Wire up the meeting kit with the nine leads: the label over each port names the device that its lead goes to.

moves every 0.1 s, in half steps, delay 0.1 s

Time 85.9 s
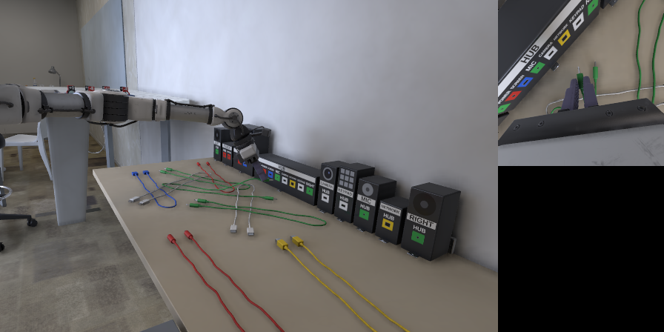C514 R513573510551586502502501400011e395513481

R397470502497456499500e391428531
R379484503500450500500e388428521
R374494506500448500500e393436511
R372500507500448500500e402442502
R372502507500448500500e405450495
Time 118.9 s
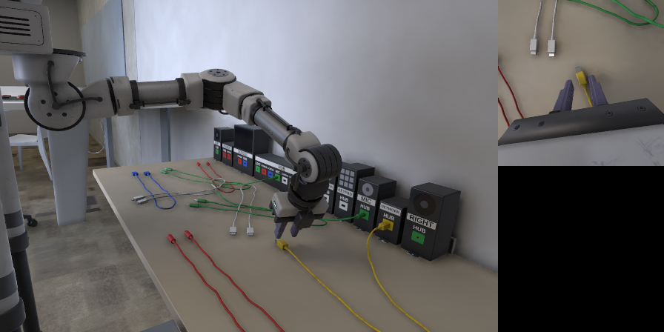C514 R524586421485587548596500530030e479503458

R499530505e502512499
R499524503
R499516503
R501508502
hold
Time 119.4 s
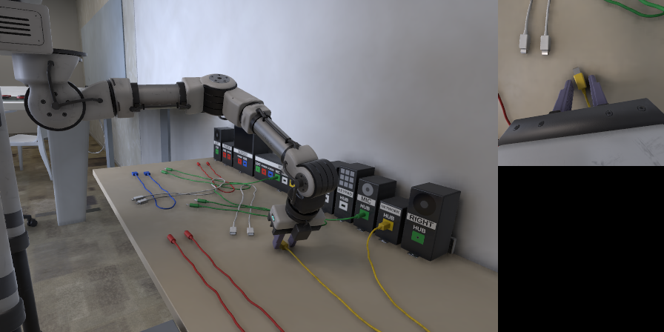C514 R524591422485586548596500530030e480506458

hold
hold
R500500500500500500470
hold
hold
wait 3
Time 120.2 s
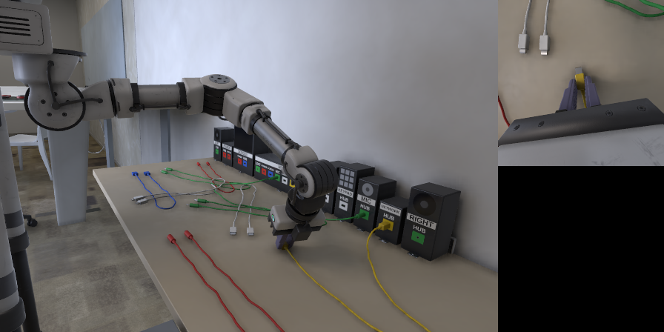C514 R524591422485586548596500530015e480506458

R500484500
R500456500
R500428504500502500500
R500410512500506500500e484444516
R497412534501516502500e472436532
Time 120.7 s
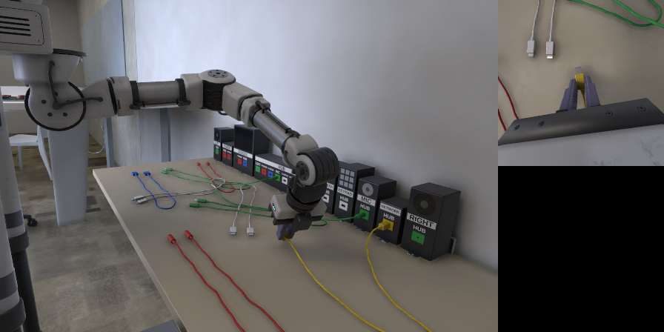C514 R524580422486587548596500528015e477498460

R497428567501532502500e457436553
R496454597501548502500e438446577
R495474619500560500500e420454593
R494490629500564500500e403470605
R493500631500566500500e392500609
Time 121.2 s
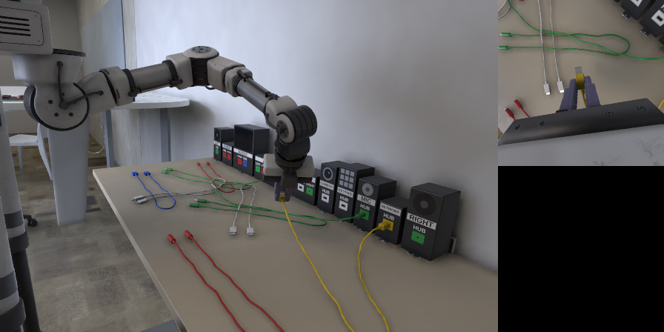C514 R523566445505586550599500489015e460485481

R493506631501566502500
R495510630500566500500
R497512627502566499500e373496571
R499516626502566499500e376500558
R505522624500558500500e392508544
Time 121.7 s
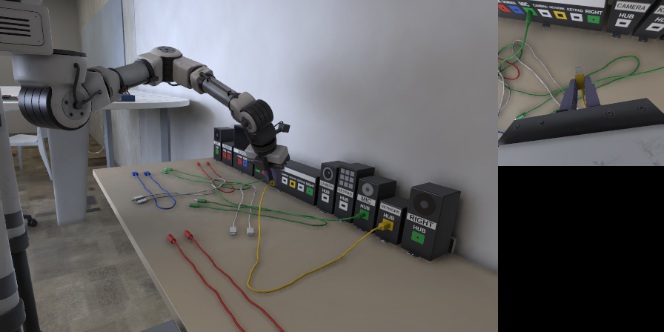C514 R521568479533586539576500435015e428486502

R513528622499544498500e421522532
R525538603500528500500e465536520
R540546576e508544509
R543546547502504499500e531540501
R536534526
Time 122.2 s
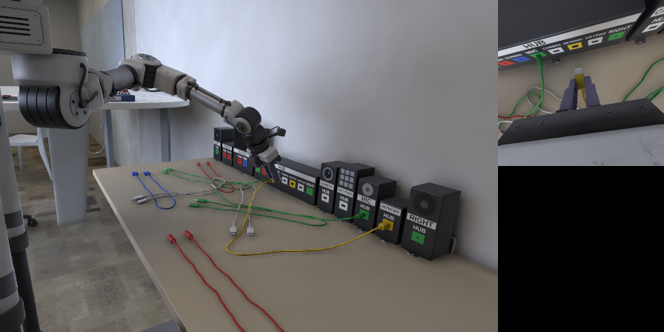C514 R527578505543586528554500416015e421495507

R521520513
R509508504
hold
hold
hold
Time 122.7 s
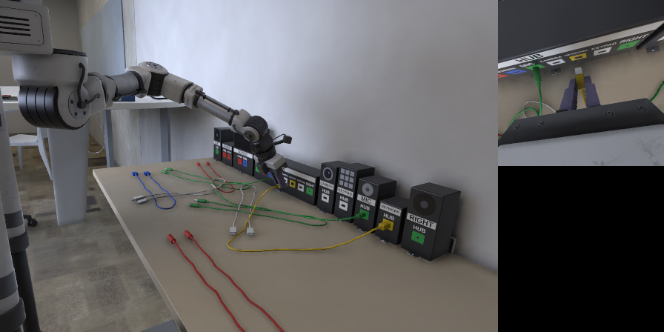C514 R531581508544585529554500416015e423498507

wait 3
R504500500
R509500499498500501500
R511498498
R510498501
R510498506
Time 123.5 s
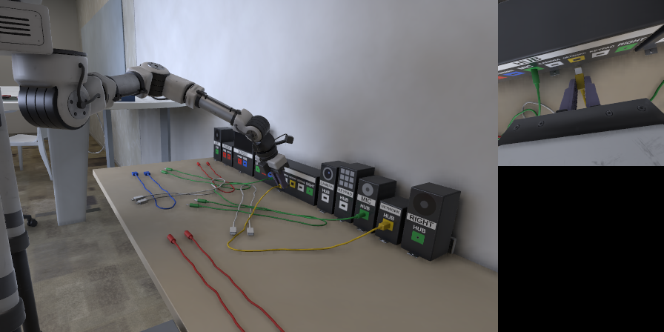C514 R533581508543586528554500416015e425498506

R510500506
R510500506
R510500506
R510500506
R510500506
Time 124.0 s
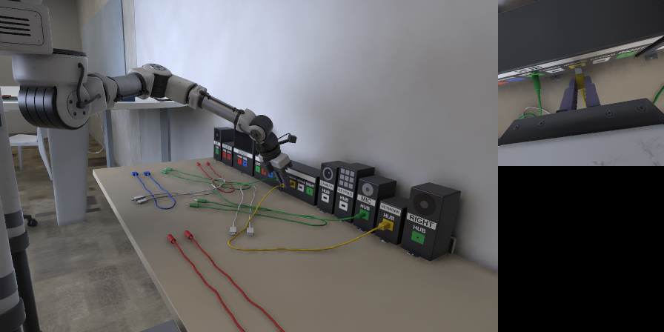C514 R535581509543586528554500416015e427499506

R511500507
R511500507
R513500506e511498496
R514500508
R517500509
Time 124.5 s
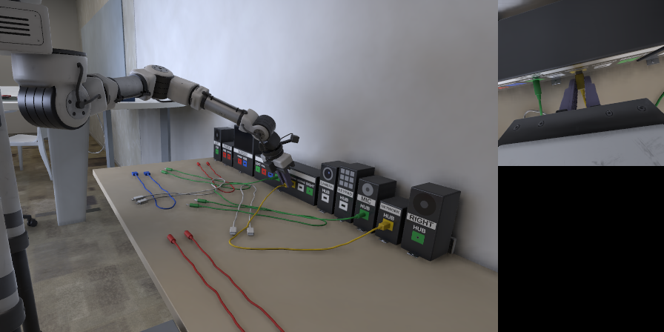C514 R537581511542586528555500416015e429499505

R518500511
R518500511
R520500511
R524500514
R503502501501500497500
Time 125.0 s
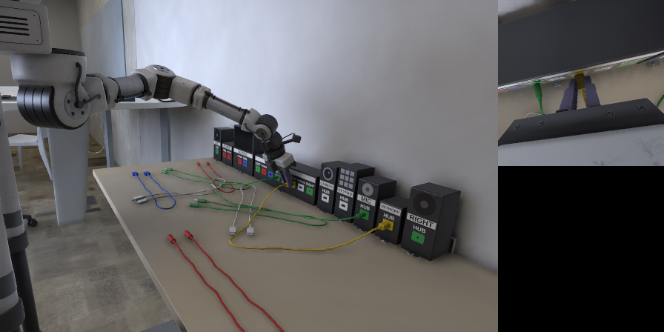C514 R538581511541587527554501416015e430500505

hold
hold
hold
hold
hold
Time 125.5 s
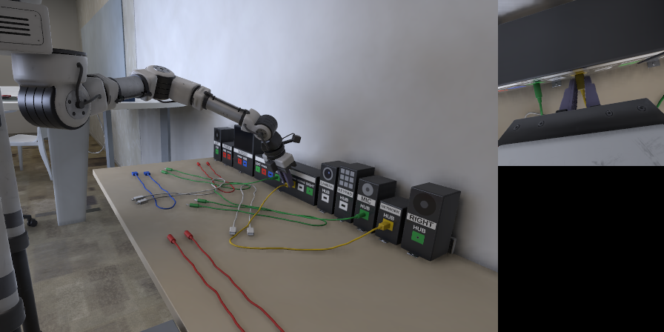C514 R538581511542586528554500416015e429500505

R502498499501500497500
R499498498
R498498497
hold
hold
R500498500
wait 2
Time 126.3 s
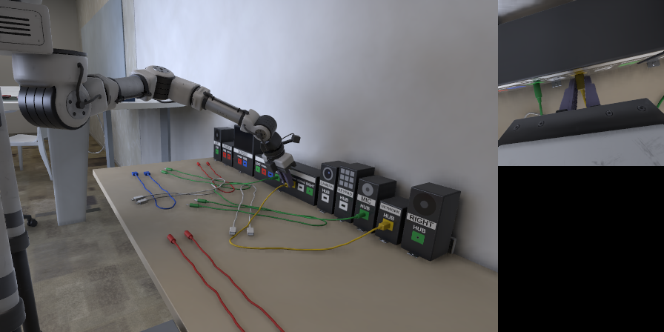C514 R538581511543586528554500416015e428500505

hold
R500500500500500500510
hold
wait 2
R494490497
R481466488
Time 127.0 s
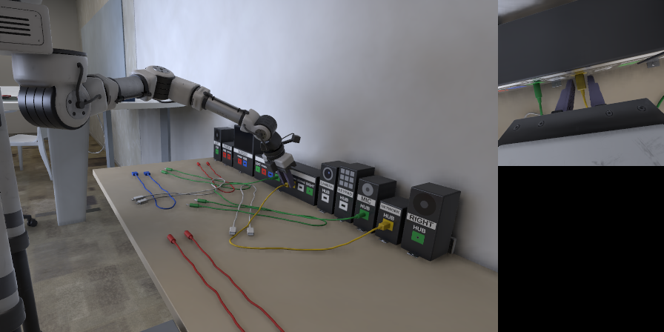C514 R538581511543586528554500416025e428500506

R467448480500508500500
R454446473500530500500e437458511
R449458472500552500500e420466514
R454474473500570500500e421494516
R462488474498580501500e431524517
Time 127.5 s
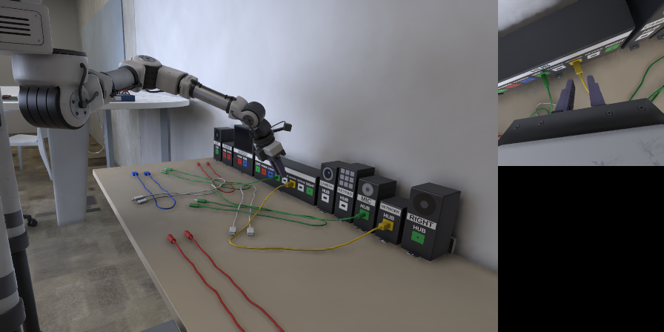C514 R528570505549586516531501405025e412492508

R464496474498584501500e437554518
R463496475497584499500e446586518
R458496476497588499500
R454496476500592500500
R452496473500596500500
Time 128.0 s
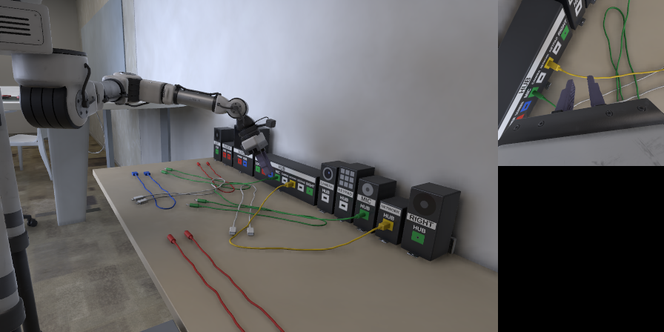C514 R517568499546586477456499410025e400510512

R448498475500598500500e518534499
R448500477500598500500e529518497
R448500482500596500500e539514496
R446500483500596500500e541508495
R444502484500596500500e541488495
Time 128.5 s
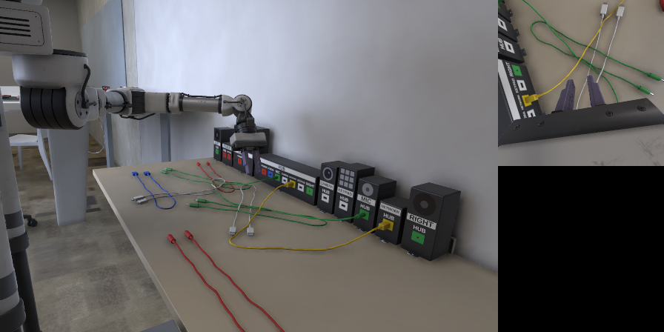C514 R503567493512586450403500475025e408517511

R444502486500596500500e545478495
R444500491502596499500
R445502493502596499500e534482494
R448504493500596500500e533456493
R449504495500594500500e527430491
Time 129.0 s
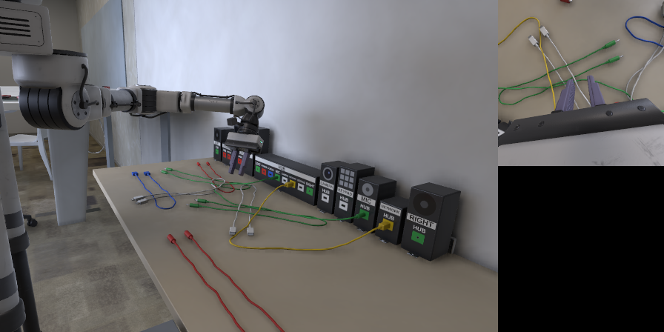C514 R489568490471586459419500558025e417510510

R450504497500594500500e522430490
R451508499500594500500e509454492
R453508499500594500500e502476496
R453520499500582500500e489492502
R456532496500564500500e484502505
